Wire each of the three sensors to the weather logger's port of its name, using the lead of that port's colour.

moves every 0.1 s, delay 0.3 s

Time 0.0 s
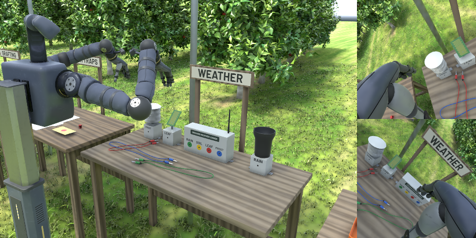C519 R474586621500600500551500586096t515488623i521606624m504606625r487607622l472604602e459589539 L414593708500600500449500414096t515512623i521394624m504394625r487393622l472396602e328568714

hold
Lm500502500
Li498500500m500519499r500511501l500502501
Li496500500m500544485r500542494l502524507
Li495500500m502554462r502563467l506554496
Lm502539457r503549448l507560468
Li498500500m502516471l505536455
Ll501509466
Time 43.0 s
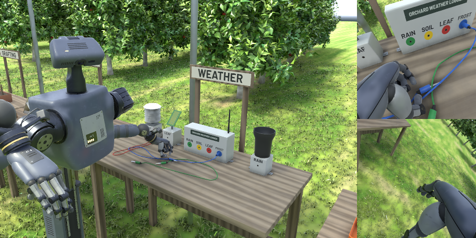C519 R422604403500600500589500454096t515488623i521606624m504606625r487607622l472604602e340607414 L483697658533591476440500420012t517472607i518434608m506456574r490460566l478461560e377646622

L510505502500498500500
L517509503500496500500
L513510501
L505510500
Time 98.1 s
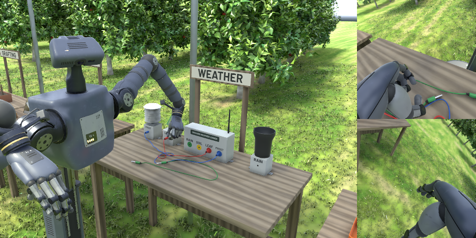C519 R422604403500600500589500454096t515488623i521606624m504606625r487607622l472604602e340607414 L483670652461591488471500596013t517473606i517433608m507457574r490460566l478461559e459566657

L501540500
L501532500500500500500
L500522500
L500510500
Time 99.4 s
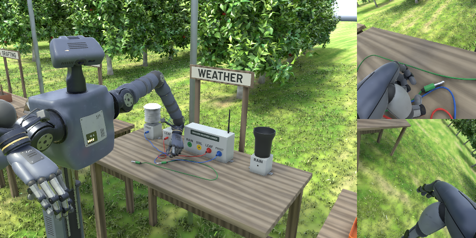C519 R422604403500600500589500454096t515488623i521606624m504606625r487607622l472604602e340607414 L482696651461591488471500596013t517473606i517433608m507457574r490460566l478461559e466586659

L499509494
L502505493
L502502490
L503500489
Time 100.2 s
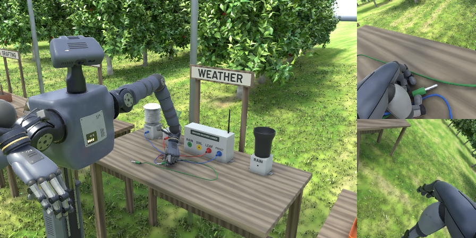C519 R422604403500600500589500454096t515488623i521606624m504606625r487607622l472604602e340607414 L479703643461591488471500596013t517473606i517433608m507457574r490460566l478461559e467589659

L500502500
hold
hold
Lt500495500i501505500
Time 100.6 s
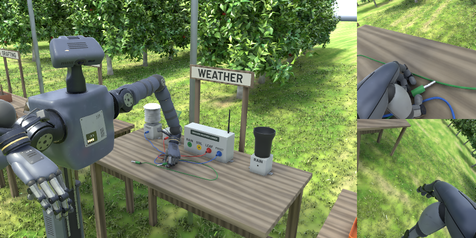C519 R422604403500600500589500454096t515488623i521606624m504606625r487607622l472604602e340607414 L479705642461591488471500596013t518473606i517433608m507457574r490460566l478461559e468590659

hold
Li501505500
Li500505500
hold
Lt499497500i500504500
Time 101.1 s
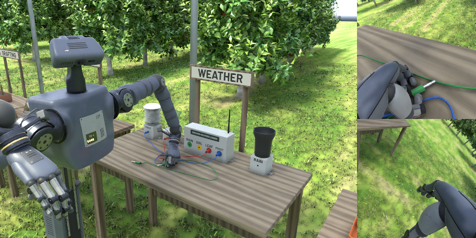C519 R422604403500600500589500454096t515488623i521606624m504606625r487607622l472604602e340607414 L479705642461591488471500596008t518471606i518438607m507457574r490460566l478461559e468590659

Lt499496500i500504500
Lt499500500i500500501
Lt500496499i501503499m500500499
Lt500493497i501507497m500500497r500500497l500500497
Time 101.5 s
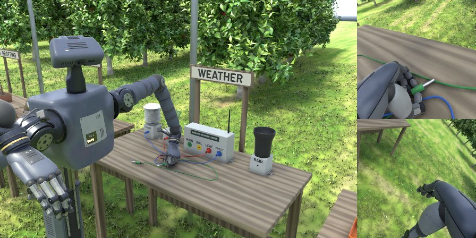C519 R422604403500600500589500454096t515488623i521606624m504606625r487607622l472604602e340607414 L479705642461591488471500596004t518469606i518442608m507457574r490460566l478461559e468590659

Lt500490496i501509495l501500497
Lm500500497r500500497
Lm500500497r500500497l501499498
Lm500500497l501500498
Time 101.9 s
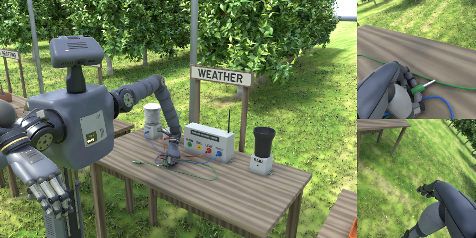C519 R422604403500600500589500454096t515488623i521606624m504606625r487607622l472604602e340607414 L479705642461591488471500596002t518467606i518443608m507457572r490460564l478460558e468590659

Lm500500497r500500497l500500498
hold
Li502509496m500500497r500499497l500500498
hold
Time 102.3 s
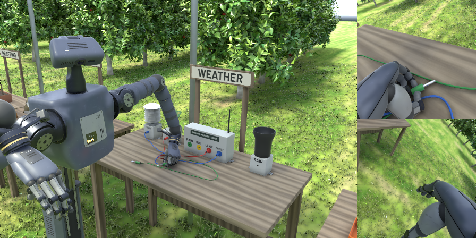C519 R422604403500600500589500454096t515488623i521606624m504606625r487607622l472604602e340607414 L479705642461591488471500596001t518466606i518443607m507456568r490460560l479460555e468590659

L501496499500501500500t500492496m500500497l500499498
L502487499500502500500
L507478497502505500500t501493497i501508496m500499498r499499499
L514474493504509500500t501496498i500506497l500499499
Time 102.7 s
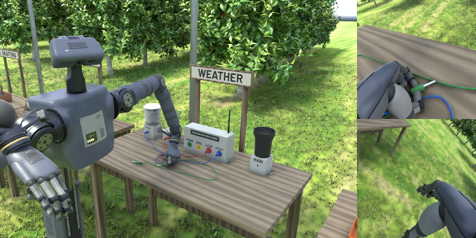C519 R422604403500600500589500454096t515488623i521606624m504606625r487607622l472604602e340607414 L479704642461591488471500596001t518466606i519443608m507456564r490459557l479460552e468590659

L521473489504514500500t501497499i500505498m500499500r500498499
L525474488505516500500
L527476488506517500500m500500501r500499500l501500501
L526477488506517500500t500496498i501506497
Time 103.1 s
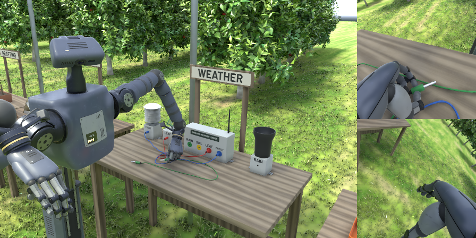C519 R422604403500600500589500454096t515488623i521606624m504606625r487607622l472604602e340607414 L485694639460592498484496599002t518466606i519443609m507455563r490458556l478458551e466582659

L526480488506517500500
L526484488506518499500
L526487488506518498500
L526490488506517498500
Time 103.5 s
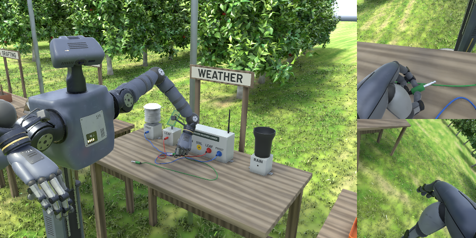C519 R422604403500600500589500454096t515488623i521606624m504606625r487607622l472604602e340607414 L496684635462591516510487599002t518466606i519443609m507455564r490457557l479458552e468581658

L525493488506517497500
L525495488505517497500
L525496488505518497500
L525499488505518497500
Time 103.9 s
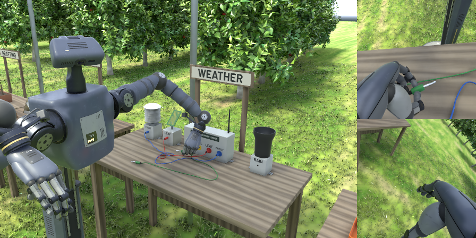C519 R422604403500600500589500454096t515488623i521606624m504606625r487607622l472604602e340607414 L508679630472590533534477591002t518466606i519443609m507455564r490457557l479458552e471590657

L525500488505517496500
L525500488505517496500t500495498i501507496
L524500488505518496500t500496498i501506497
L524500488505518495500
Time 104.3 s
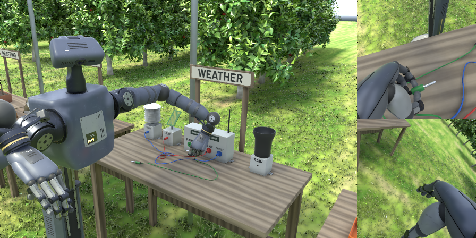C519 R422604403500600500589500454096t515488623i521606624m504606625r487607622l472604602e340607414 L519678626486588545555469578002t518466606i519443609m507455564r490457557l479458552e476606654

L524500489505518495500
L525500489504517495500
L525501489503517495500
L524501489503518494500
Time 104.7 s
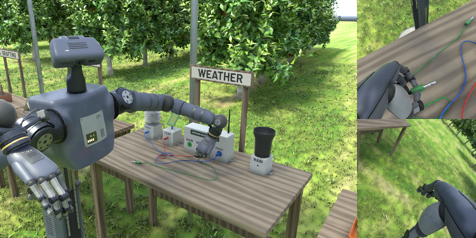C519 R422604403500600500589500454096t515488623i521606624m504606625r487607622l472604602e340607414 L531678621505585552571460558002t517466606i518443609m507455564r490457557l479458552e482616646

L524500490503518494500m500500501
L524500490502517494500
L524500490502517494500
L524501490502518494500
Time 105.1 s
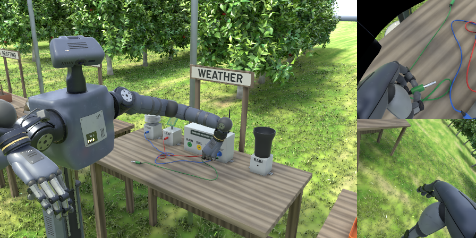C519 R422604403500600500589500454096t515488623i521606624m504606625r487607622l472604602e340607414 L543678617526581552580452536002t517466606i518443609m507455564r490457557l479458552e487621639

L524501490501518494500
L524502491501517494500
L525503491500517493500
L524504491500518493500
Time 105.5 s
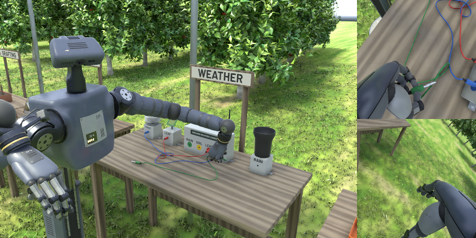C519 R422604403500600500589500454096t515488623i521606624m504606625r487607622l472604602e340607414 L554678612545577545582444513002t517466606i518443609m507455564r490457557l479458552e491622635

L524505491500518494500
L525507491500517494500
L525509491499517494500
L525510491498518494500t500495498i501507496m500500499
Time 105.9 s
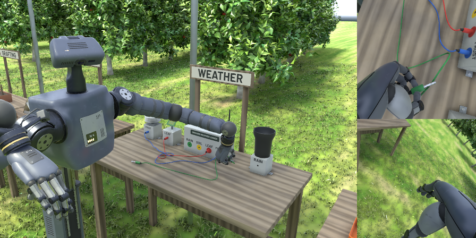C519 R422604403500600500589500454096t515488623i521606624m504606625r487607622l472604602e340607414 L565680608562572531577437492002t517466606i518443609m507455564r490457557l479458552e493623632

L525512492498518494500t500494497i501508495l500500499
L525514492498517494500t501493497i502509495
L526516494498517494500t501492496
L527517497497516494500i502510495m500499499
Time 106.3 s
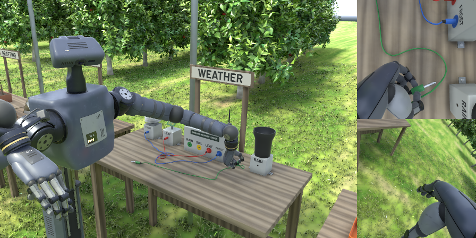C519 R422604403500600500589500454096t515488623i521606624m504606625r487607622l472604602e340607414 L577684603574566512567430474002t517466606i518443609m507455564r490457557l479458552e494625630

L524515502498513496500r500499499
L519512508499508497500
L512508508
L505504505499501499500
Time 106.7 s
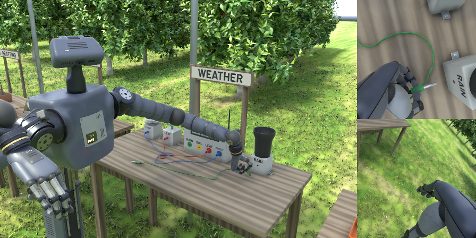C519 R422604403500600500589500454096t515488623i521606624m504606625r487607622l472604602e340607414 L589691602579560492554424463002t517466606i519443609m507455563r490457556l478458551e495627626

Lt501493497i501508495
L500499500500500500500t501496498i501506497
Li501505497
L500500500m500501501r500501501l500500501
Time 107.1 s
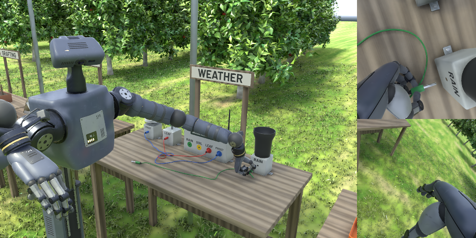C519 R422604403500600500589500454096t515488623i521606624m504606625r487607622l472604602e340607414 L592693604580559489551423462002t517466606i518443609m507454563r490457556l478458551e495628625

hold
L502500503t500497498
L507500508500499501500
L510500510
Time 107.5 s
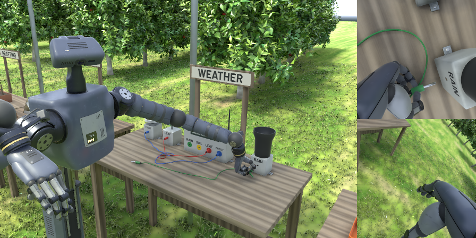C519 R422604403500600500589500454096t515488623i521606624m504606625r487607622l472604602e340607414 L592693604580559489551423462002t517466606i518443609m507455563r490458557l478458552e495628625

L509500509500499500500
L507500509
L506499508
L505499506
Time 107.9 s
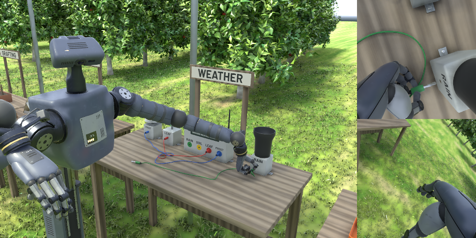C519 R422604403500600500589500454096t515488623i521606624m504606625r487607622l472604602e340607414 L595693607580560490552424462002t517466606i518443609m507455564r490458557l478458552e497628622

L502500503
hold
hold
hold
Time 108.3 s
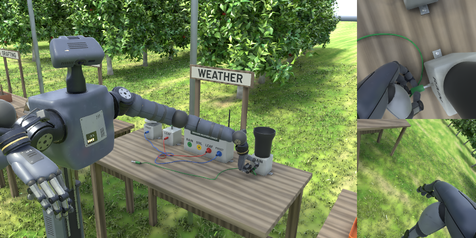C519 R422604403500600500589500454096t515488623i521606624m504606625r487607622l472604602e340607414 L597693610580559490552424462002t517466606i518443609m507455564r490458557l478458552e498628621

L501500500t501494497i502509495m500500501r500500501
L502499501t502490495i503512493
L504499503t502489494i503513492r499500500
L506499506t501487494m500500499r499499499
L508497508t502485493i499516489l500500499
L507499509t504483491i504518488
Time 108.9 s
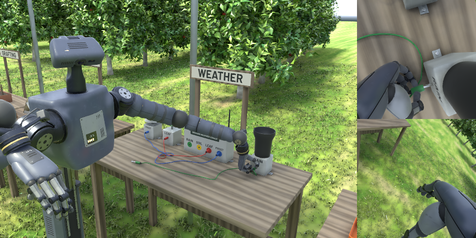C519 R422604403500600500589500454096t515488623i521606624m504606625r487607622l472604602e340607414 L598693610580560490553424462002t518466606i524443609m507455564r490458558l478458552e498628620

L508500509t504481489i504520486r500500499
L508500510t505479488i505522484
L509499511t505478486i505523482
L510499512m500499499
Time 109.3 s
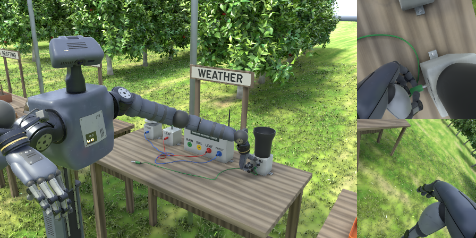C519 R422604403500600500589500454096t515488623i521606624m504606625r487607622l472604602e339607414 L600693612580560490552424462001t516465605i519443608m507455563r489457557l478458551e500627617

Lt506478487
hold
hold
hold
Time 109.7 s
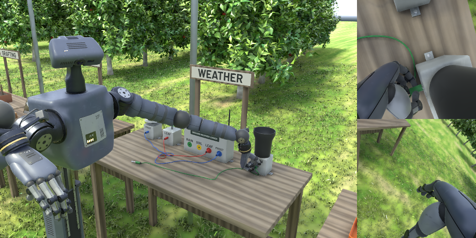C519 R422604403500600500589500454096t515488623i521606624m504606625r487607622l472604602e339607414 L602693614580560490553424463001t515464605i519443608m507455563r490457556l478458551e501627615

L502500502t503488494i503513493
L499500498t500500501i500501500
L499500498t500501500i500499500
L499499499t500503501i500498500
L493493499t500504500i500497499
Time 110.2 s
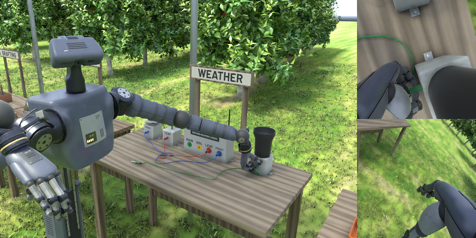C519 R422604403500600500589500454096t515488623i521606624m504606625r487607622l472604602e340607414 L601693614580559490552423462001t515465605i518442608m507454562r490457556l478458551e500627616

L485485499500499501500t500508500i499493499m500501503r500501502l500500501
L477480502500497501500t501505500i499493499m500502507r500500504l501503503
L471480504501494502500i500496500m500502507r500501504l501501504
L463483506502490505500t502500501i500499500m499501507r501503504l501502504
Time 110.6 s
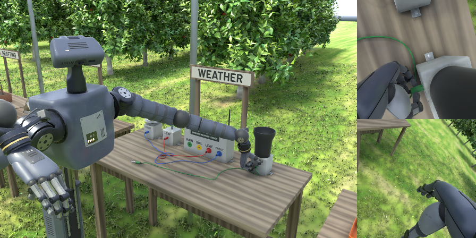C519 R423604403500600500589500454096t515488623i521606624m504606625r487607622l472604602e340607414 L599691614580560491552424462007t515469606i518438608m507455563r490457556l478458551e498626622

L458487507503486507500r500502504l501501505
L455489508503484508500m500499503r500501505
L454490509503483508500
L454492509503483508500m500500501l500500501
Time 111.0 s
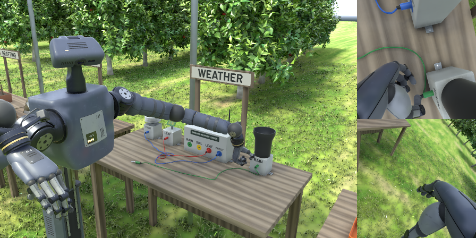C519 R422604403500600500589500454096t515488623i521606624m504606625r487607622l472604602e340607414 L585683616577563501560427467013t517473606i517433608m506457572r490460562l478461556e492621635

L454494509502483508500m500500501
L455495509501483508500
L455496510501483509500
L455498510501483509500
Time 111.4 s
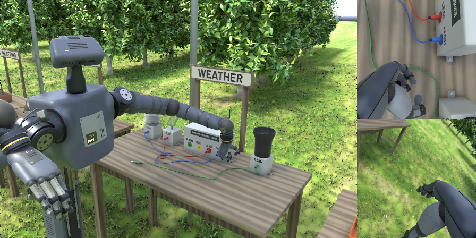C519 R422604403500600500589500454096t515488623i521606624m504606625r487607622l472604602e340607414 L565679620567571522574436481013t517473607i517433608m506456574r490460566l479461559e486616643

L455499510500483509500
L455500510500483509500
L456500510500483509500
L456500510499483508500
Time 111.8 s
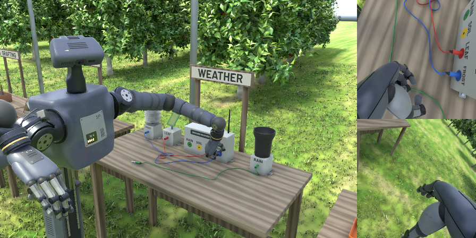C519 R422604403500600500589500454096t515488623i521606624m504606625r487607622l472604602e340607414 L545678625551578537584445500013t517473607i517433608m506456574r490460566l479461559e481611649

L455499510498483508500
L455499511498483509500
L455500511497483509500
L456500511497483508500
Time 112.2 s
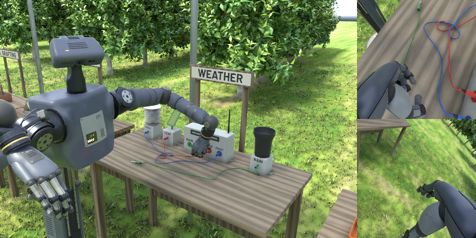C519 R422604403500600500589500454096t515488623i521606624m504606625r487607622l472604602e340607414 L525678629531583547587456521013t517473607i517433608m506456574r490460566l479461559e475601655

L456500511496483507500
L456500511496483507500
L455501512496484507500e483470504
L455502512495484507500
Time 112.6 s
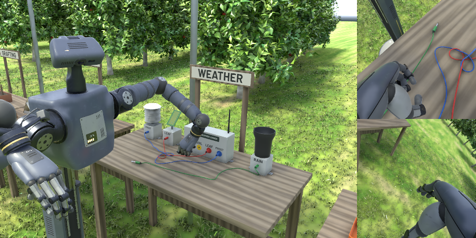C519 R422604403500600500589500454096t515488623i521606624m504606625r487607622l472604602e340607414 L505678633509587548583467544013t517473607i517433608m506456574r490460566l479461559e469587658

L456504512494483507500
L456507512495483507500
L456509512495484506500
L455512512494484506500
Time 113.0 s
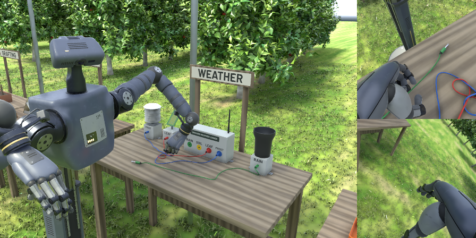C519 R422604403500600500589500454096t515488623i521606624m504606625r487607622l472604602e340607414 L484679638489590542573479565013t517473607i517433608m506456574r490460566l479461559e462575659

L455515512493484505500
L457517512493484505500
L462519511494486504500
L474520508496491503500
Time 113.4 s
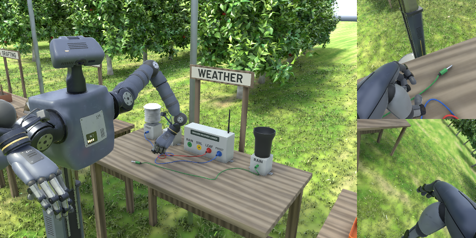C519 R422604403500600500589500454096t515488623i521606624m504606625r487607622l472604602e340607414 L464684642472591529555491583013t517473607i517433608m506456574r490460566l479461559e459570659

L486518504498495502500
L495511501
hold
hold
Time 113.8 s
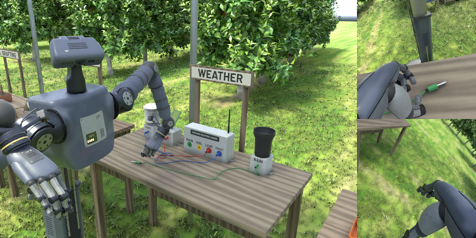C519 R422604403500600500589500454096t515488623i521606624m504606625r487607622l472604602e340607414 L450692646463591516540500591013t517473607i517433608m506456574r490460566l479461559e460575660

hold
L493505500
L486510501
L482513501500501500500
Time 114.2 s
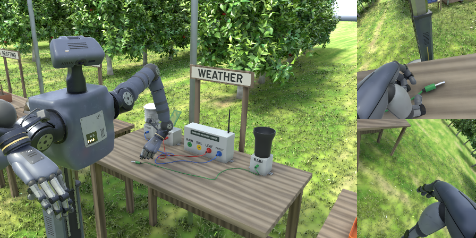C519 R422604403500600500589500454096t515488623i521606624m504606625r487607622l472604602e340607414 L449694646462591516539500592013t517473607i517433608m506456574r490460566l479461559e460576660

L483514501
L489514500
L495513501
L499512500
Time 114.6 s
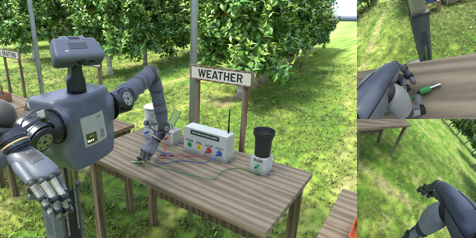C519 R422604403500600500589500454096t515488623i521606624m504606625r487607622l472604602e340607414 L443698646462591516540500592013t517473607i517433608m506456574r490460566l479461559e461579660

L500511500
L500507500
hold
hold
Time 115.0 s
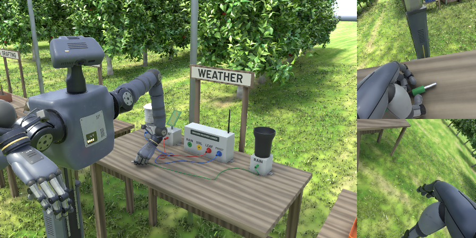C519 R422604403500600500589500454096t515488623i521606624m504606625r487607622l472604602e340607414 L441704646462591516540500592013t517473607i517433608m506456574r490460566l479461559e464584660

Lt500495500i500505500
hold
Li501505500
Li501505500
